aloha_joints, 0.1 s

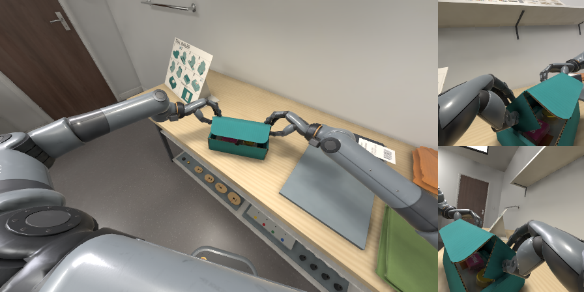R joints 29 61 -35 114 90 -21 7, 602 -78 921, 13 72 -69, 77 37 53, 29, tips 17 26 123, 26 71 125, 6 72 125, -14 66 121. L joints 36 75 -40 106 139 -23 -31, 605 153 922, 13 -71 -70, -76 39 -53, 22, tips 17 -31 122, 25 -68 124, 6 -70 124, -15 -70 121. Torso joints 566. Base. Camera 126 18 1317, 63 16 -76, 24 -97 0
[0.632, 1.316, -0.693, 1.851, 2.419, -0.403, -0.549, 0.23, 0.017, -0.031, 0.122, 0.025, -0.068, 0.124, 0.006, -0.070, 0.124, -0.015, -0.070, 0.121, 0.510, 1.058, -0.611, 1.985, 1.567, -0.359, 0.124, 0.31, 0.017, 0.026, 0.123, 0.026, 0.071, 0.125, 0.006, 0.072, 0.125, -0.014, 0.066, 0.121, 0.566, 0.000, 0.000, 0.000]

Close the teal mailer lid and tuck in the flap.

[0.632, 1.316, -0.694, 1.851, 2.419, -0.403, -0.548, 0.24, 0.017, -0.027, 0.123, 0.026, -0.066, 0.124, 0.006, -0.067, 0.124, -0.014, -0.063, 0.121, 0.512, 1.057, -0.612, 1.982, 1.566, -0.361, 0.126, 0.29, 0.016, 0.026, 0.124, 0.026, 0.070, 0.125, 0.006, 0.071, 0.125, -0.015, 0.066, 0.121, 0.566, 0.000, 0.000, 0.000]
